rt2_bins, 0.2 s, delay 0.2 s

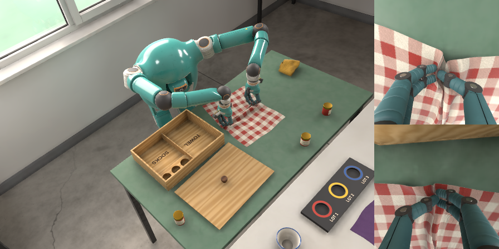R 489 90 15, -3 0 -100, -98 -20 3, 0, tips 0 -3 141, 12 6 144, -12 6 144. L 439 309 14, -1 -1 -100, 98 20 -1, 0, tips 0 9 141, 12 -7 144, -12 -6 144. Base. Camera 1565 -564 1368, -64 26 -72, 49 86 -13

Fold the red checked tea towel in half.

0 128 128 137 128 128 128 255 128 128 128 128 128 128 128 128 128 128 128 137 128 128 128 255 128 127 128 128 128 128 128 128 128 128 128 128
